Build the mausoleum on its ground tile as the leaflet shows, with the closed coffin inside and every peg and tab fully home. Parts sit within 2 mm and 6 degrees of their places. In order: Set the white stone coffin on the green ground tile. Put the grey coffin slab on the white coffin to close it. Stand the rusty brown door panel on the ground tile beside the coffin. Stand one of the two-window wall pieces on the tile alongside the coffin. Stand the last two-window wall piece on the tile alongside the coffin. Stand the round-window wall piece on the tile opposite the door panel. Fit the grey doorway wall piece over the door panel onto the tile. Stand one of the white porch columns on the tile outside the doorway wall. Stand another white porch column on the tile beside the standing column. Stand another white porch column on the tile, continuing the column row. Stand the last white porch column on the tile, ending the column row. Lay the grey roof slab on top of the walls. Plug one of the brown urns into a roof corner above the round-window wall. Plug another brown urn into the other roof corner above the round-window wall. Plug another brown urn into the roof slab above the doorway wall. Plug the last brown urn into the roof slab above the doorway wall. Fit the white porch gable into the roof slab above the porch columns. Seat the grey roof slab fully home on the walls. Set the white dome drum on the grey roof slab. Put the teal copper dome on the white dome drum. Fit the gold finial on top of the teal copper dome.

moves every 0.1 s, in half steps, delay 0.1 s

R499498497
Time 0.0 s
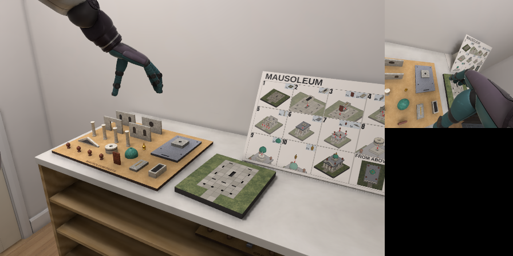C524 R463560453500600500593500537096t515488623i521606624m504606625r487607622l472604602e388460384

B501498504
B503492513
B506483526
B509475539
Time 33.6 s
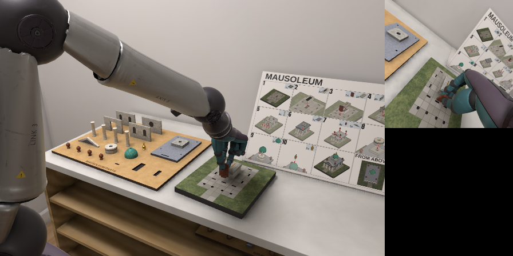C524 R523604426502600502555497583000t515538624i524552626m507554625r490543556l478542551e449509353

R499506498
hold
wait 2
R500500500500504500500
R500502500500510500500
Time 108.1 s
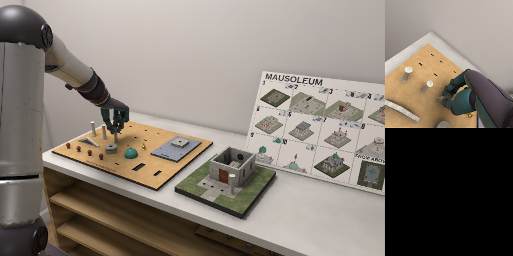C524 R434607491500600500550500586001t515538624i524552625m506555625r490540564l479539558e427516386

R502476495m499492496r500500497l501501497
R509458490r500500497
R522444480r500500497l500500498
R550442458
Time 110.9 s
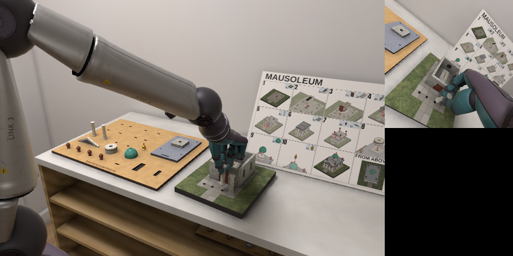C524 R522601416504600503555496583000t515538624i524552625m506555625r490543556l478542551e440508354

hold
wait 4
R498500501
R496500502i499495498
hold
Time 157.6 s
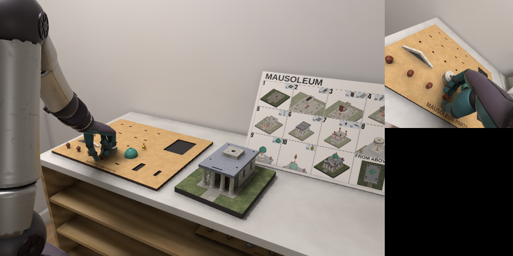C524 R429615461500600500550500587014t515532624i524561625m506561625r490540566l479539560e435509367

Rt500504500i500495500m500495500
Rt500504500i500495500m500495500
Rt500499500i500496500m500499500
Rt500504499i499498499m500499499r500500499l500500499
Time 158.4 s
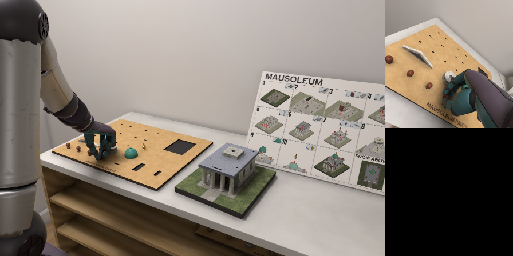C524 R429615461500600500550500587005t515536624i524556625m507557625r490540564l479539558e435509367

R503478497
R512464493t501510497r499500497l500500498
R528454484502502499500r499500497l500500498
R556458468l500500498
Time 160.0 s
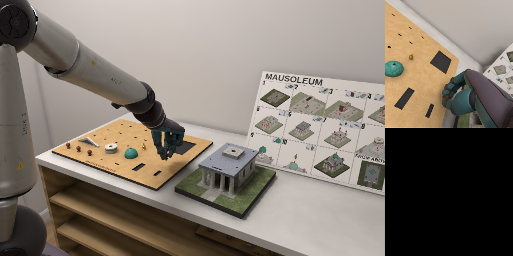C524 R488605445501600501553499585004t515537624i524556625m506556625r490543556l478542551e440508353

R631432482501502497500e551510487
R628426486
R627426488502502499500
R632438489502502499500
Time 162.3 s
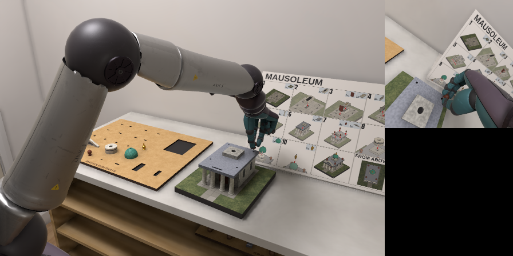C524 R545594441503600502556497583004t515537624i524556625m506556625r490543556l478542551e471519355

R497502499497500499500
R496504502495500498500
R496506502
R498506501497500497500
R499506498
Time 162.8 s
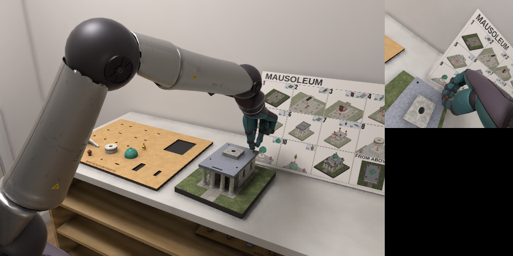C524 R545595441503600500555498583004t515537624i524556625m506556625r490543556l478542551e471519356

R499506498
R497506499
R497506499
hold
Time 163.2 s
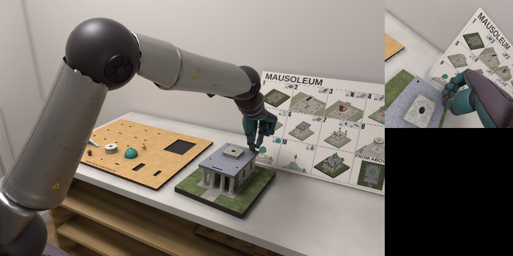C524 R545596441504600500555498583004t515537624i524556625m506556625r490543556l478542551e471519356

hold
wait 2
R499500498
R499502498
hold
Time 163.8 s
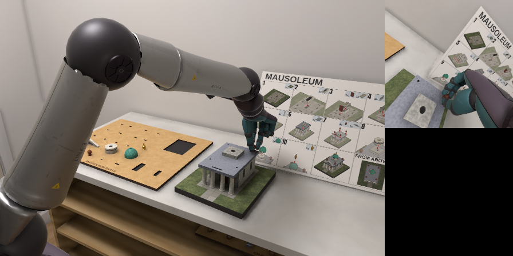C524 R545597441504600500555498583004t515537624i524556625m506556625r490543556l478542551e471519356

R499502498
hold
hold
R497500499
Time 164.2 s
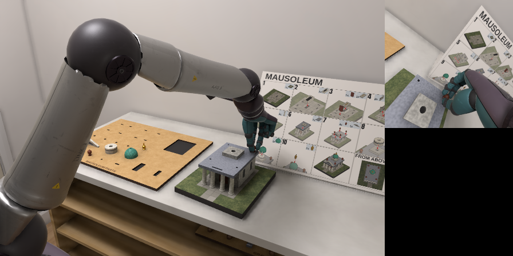C524 R545597441504600500555498583004t515537624i524556625m506556625r490543556l478542551e471519356

hold
hold
Rt501508497i498495498m500496498
Rt500503499i499498499m500499499
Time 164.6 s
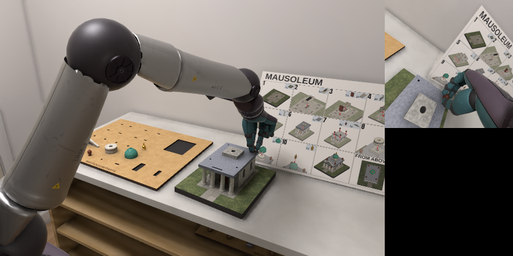C524 R545597441504600500555498583004t515537624i524556625m506556625r490543556l478542551e471519356

R499498498t500499500i500501500m500501500
Rt500497500i501503500m500503500
Rt500495500i500505500m500505500
Rt500491500i500509500m500509500r500498504l500498504
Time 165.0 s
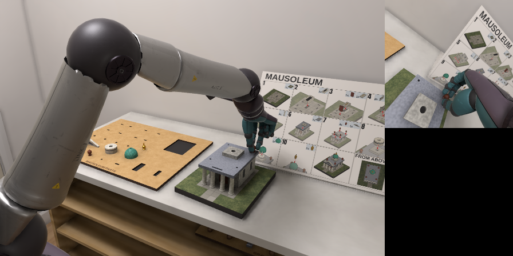C524 R545597441504600500555498583009t515534624i525558625m506559625r490543556l478542551e471519356

Rt500494500m500507500r500499504l500499503
Ri500504500r500498507l501498506
Ri499501500l501500503
Rr500499505l500500503
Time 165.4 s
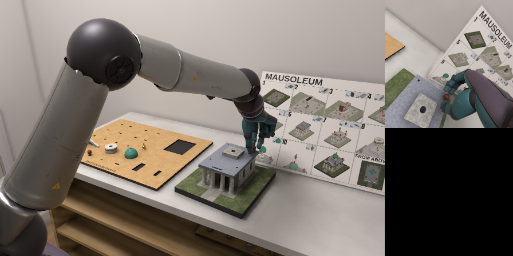C524 R545597441504600500555498583023t515528624i524566625m506566625r490541562l478540556e471519356

R497494499m500499500r500500502l500500502
R497478499r500500502
R496460500
R482448503l500500501
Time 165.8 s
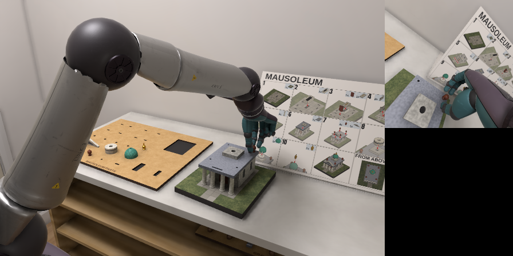C524 R545596441504600500555498583023t515527624i523566625m506566625r490540566l478540558e471519356

R462450507
R428464515
R398482521
R374500524499498503500l501499501
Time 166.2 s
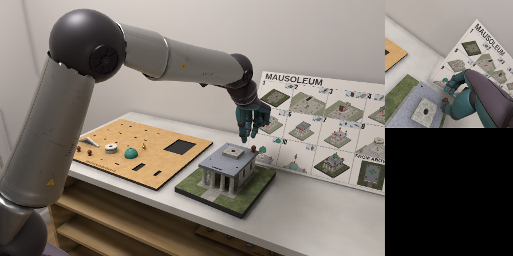C524 R539589443504600500555498583023t515527624i523566625m506566625r490540566l478540559e466516356

R362510527
R356514529
R354516528501498502500
R354516528
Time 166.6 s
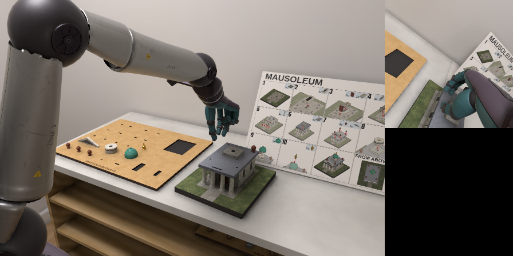C524 R514591448503600499555499584023t515527624i523566625m506566625r490540566l479539560e451510356

R355516527501498502500
R354516528
R354516530501496502500
R354516528
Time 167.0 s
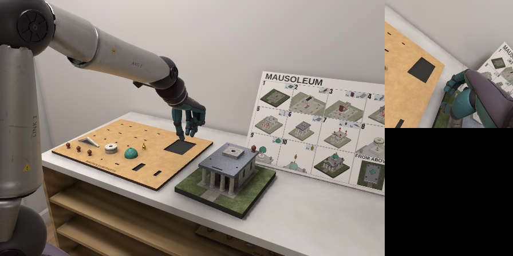C524 R491593452503600500554499584023t515527624i523566625m506566625r490540566l479539560e440508355

R355516527
R356516529501498502500
R354516530499498503500
R354516530
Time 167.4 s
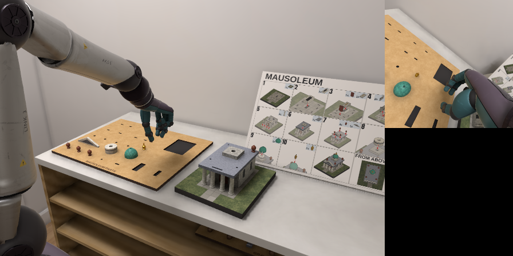C524 R471596456502600500553499585023t515527624i523566625m506566625r490540566l479539560e435507354

R354518528499498503500
R355518527501498502500
R356518529e503504529
R356516529501498502500e507506538
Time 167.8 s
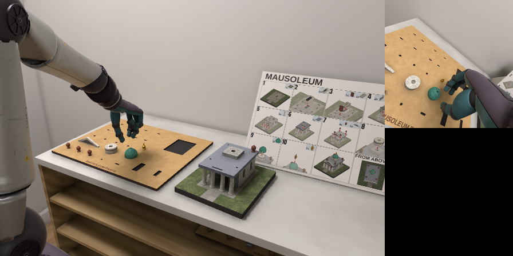C524 R448599461501600499552500586023t515527624i523566625m506566625r490540566l479539560e433507356

R358518529501498502500
R366524527
R382534523501498502500
R416542516
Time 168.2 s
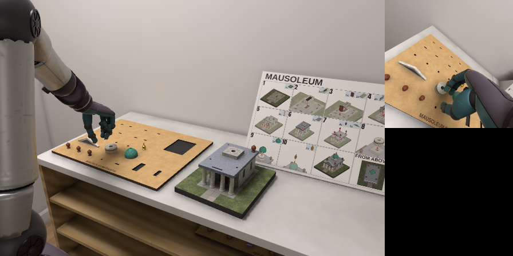C524 R426602466501600499551500586023t515527624i523566625m506566625r490540566l479539560e434508363

R449544508
R477532503
R491518499
hold
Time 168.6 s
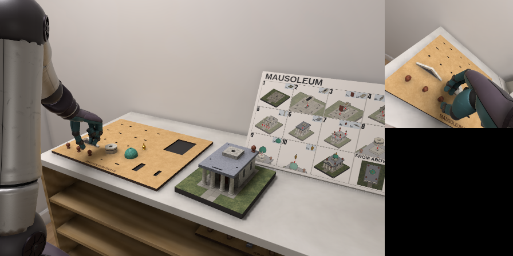C524 R418609467500600499550500586023t515527624i523566625m506566625r490540566l479539560e433510371

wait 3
R501498497
R503498497
R505498496
hold
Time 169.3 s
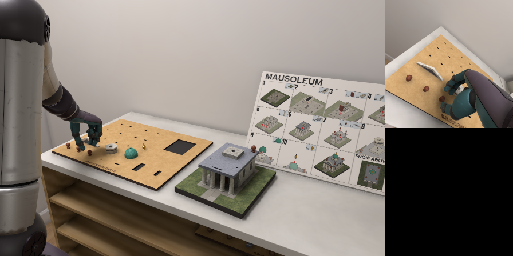C524 R417609467500600500550500586023t515527624i523566625m506566625r490540566l479539560e433510372

hold
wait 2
R501510497
R501522497
R501532497
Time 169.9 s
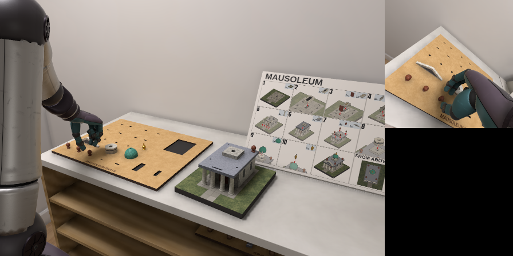C524 R418609467500600500550500586023t515527624i523566625m506566625r490540566l479539560e433510372

R501534497
R501524497
hold
hold
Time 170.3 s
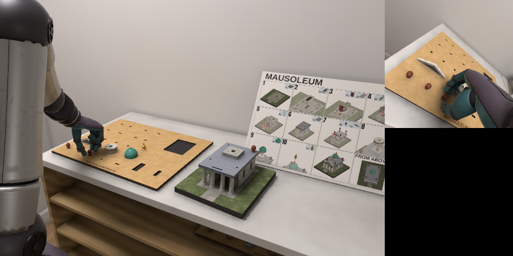C524 R418615467500600499550500586023t515527624i523566625m506566625r490540566l479539560e433511375

hold
Rt500505500i500496500m500495500
hold
Rt500505500i500495500m500495500
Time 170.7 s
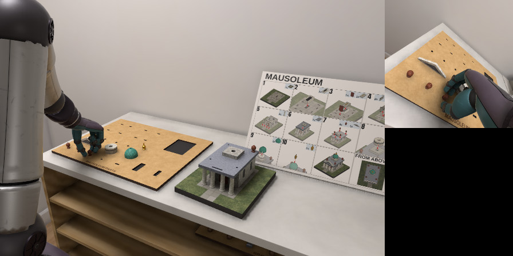C524 R418615467500600500550500586017t515531624i523563625m506562625r490540566l479539560e433511375

Rt500504500i500495500m500495500
Rt500504500i500495500m500495500
Rt500504500i500495500m500495500
Rt500502500i500495500m500495500
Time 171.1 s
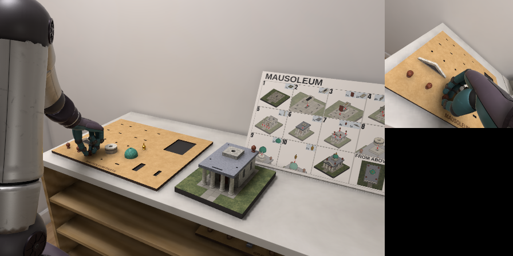C524 R418615467500600500550500586008t515534625i524558626m506557625r490540566l479539560e433511375

Rt500502499i500499499m500499499
Rt500507498i499498499m500498499r500500499l500501499
Rt501512496i499497498m500497497r500500497l500500497
Rt501512496i499495498m500495497l501500497
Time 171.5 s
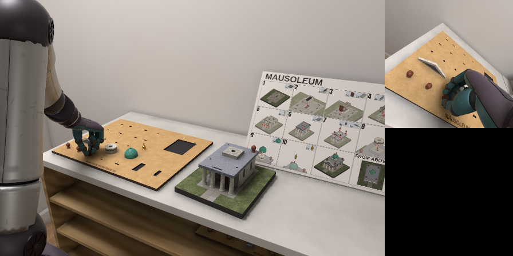C524 R418615467500600500550500586006t515535624i524557625m506556625r490540566l479539559e433511375

R501490497i499494498r500500497l501500497
R503480497r500500497l501501497
R511464489r500500497
R526456479r500500497l500500498
